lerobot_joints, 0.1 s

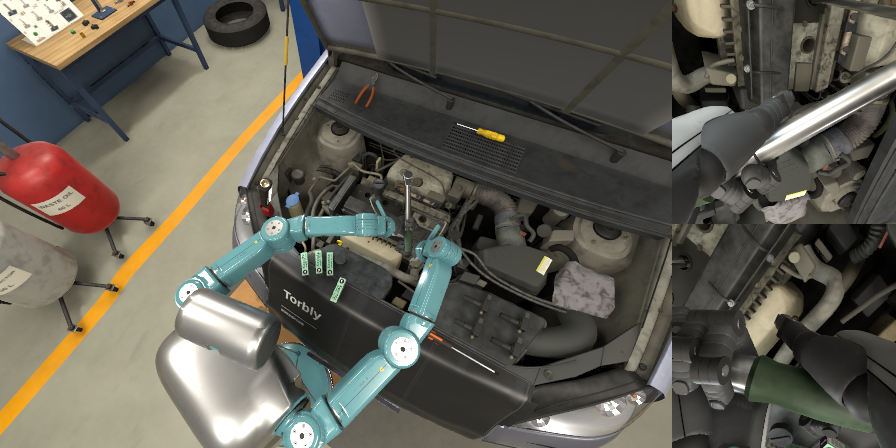R joints 107 12 -73 32 -67 93 -76, 657 -51 1038, -15 95 -26, 7 -26 -96, 0, tips 64 96 79, 22 41 78, 4 32 67. L joints 105 -1 -80 50 -117 43 25, 772 -93 1079, 83 -55 11, -9 6 99, 0, tips 64 -96 80, 22 -35 63, 5 -36 54. Torso joints 208. Base. Camera 247 -279 2006, 30 37 -88, 70 -71 -7
{"right_j1.pos": 106.7, "right_j2.pos": 11.7, "right_j3.pos": -72.7, "right_j4.pos": 31.8, "right_j5.pos": -66.7, "right_j6.pos": 93.2, "right_j7.pos": -75.5, "right_grip.pos": 0, "right_thumb_x.pos": 64.0, "right_thumb_y.pos": 96.2, "right_thumb_z.pos": 78.9, "right_index_x.pos": 21.6, "right_index_y.pos": 40.5, "right_index_z.pos": 77.5, "right_middle_x.pos": 3.8, "right_middle_y.pos": 31.9, "right_middle_z.pos": 67.5, "left_j1.pos": 104.7, "left_j2.pos": -1.4, "left_j3.pos": -79.6, "left_j4.pos": 49.9, "left_j5.pos": -116.7, "left_j6.pos": 43.3, "left_j7.pos": 25.4, "left_grip.pos": 0, "left_thumb_x.pos": 64.4, "left_thumb_y.pos": -95.9, "left_thumb_z.pos": 79.7, "left_index_x.pos": 22.2, "left_index_y.pos": -34.8, "left_index_z.pos": 63.3, "left_middle_x.pos": 5.4, "left_middle_y.pos": -36.5, "left_middle_z.pos": 53.7, "t1.pos": 207.8, "forward.pos": 0.0, "left.pos": 0.0, "turn_left.pos": 0.0}

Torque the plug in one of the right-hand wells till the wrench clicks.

{"right_j1.pos": 107.0, "right_j2.pos": 11.6, "right_j3.pos": -72.8, "right_j4.pos": 31.8, "right_j5.pos": -66.8, "right_j6.pos": 93.1, "right_j7.pos": -74.9, "right_grip.pos": 0, "right_thumb_x.pos": 64.1, "right_thumb_y.pos": 95.9, "right_thumb_z.pos": 79.3, "right_index_x.pos": 21.9, "right_index_y.pos": 38.9, "right_index_z.pos": 70.0, "right_middle_x.pos": 4.9, "right_middle_y.pos": 37.2, "right_middle_z.pos": 56.2, "left_j1.pos": 104.7, "left_j2.pos": -1.6, "left_j3.pos": -80.2, "left_j4.pos": 49.8, "left_j5.pos": -117.8, "left_j6.pos": 43.2, "left_j7.pos": 26.3, "left_grip.pos": 0, "left_thumb_x.pos": 63.7, "left_thumb_y.pos": -95.8, "left_thumb_z.pos": 79.5, "left_index_x.pos": 21.9, "left_index_y.pos": -38.2, "left_index_z.pos": 59.9, "left_middle_x.pos": 4.8, "left_middle_y.pos": -41.3, "left_middle_z.pos": 53.5, "t1.pos": 207.9, "forward.pos": 0.0, "left.pos": 0.1, "turn_left.pos": 0.0}
